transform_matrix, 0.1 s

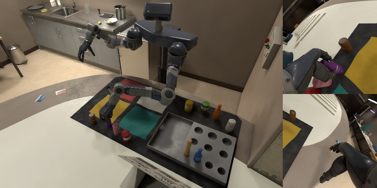R 419 -422 259, 0 0 -100, 100 0 0, 96, tips 15 -12 123, 21 106 124, 4 106 125, -13 107 122, -28 104 102. L 645 77 89, 0 0 -100, -99 17 0, 30, tips 15 -22 124, 24 -68 126, 6 -67 125, -10 -41 58, -21 -40 52. Base. Camera 1011 797 989, -51 -53 -67, -69 72 -4
right matrix: -0.001 1.000 0.000 0.419 1.000 0.001 0.002 -0.422 0.002 0.000 -1.000 0.259; gripper: 0.096; thumb: 0.015 -0.012 0.123; index: 0.021 0.106 0.124; middle: 0.004 0.106 0.125; ring: -0.013 0.107 0.122; little: -0.028 0.104 0.102
left matrix: -0.167 -0.986 0.000 0.645 -0.986 0.167 -0.001 0.077 0.001 0.000 -1.000 0.089; gripper: 0.030; thumb: 0.015 -0.022 0.124; index: 0.024 -0.068 0.126; middle: 0.006 -0.067 0.125; ring: -0.010 -0.041 0.058; little: -0.021 -0.040 0.052
base: 0.000 0.000 0.000

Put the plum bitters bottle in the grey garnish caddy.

right matrix: -0.001 1.000 0.000 0.419 1.000 0.001 0.001 -0.422 0.001 0.000 -1.000 0.259
left matrix: -0.167 -0.986 0.000 0.646 -0.986 0.167 0.000 0.076 0.000 0.000 -1.000 0.116; gripper: 0.016; thumb: 0.017 -0.043 0.119; index: 0.022 -0.055 0.122; middle: 0.006 -0.058 0.121; ring: -0.010 -0.041 0.057; little: -0.021 -0.041 0.052
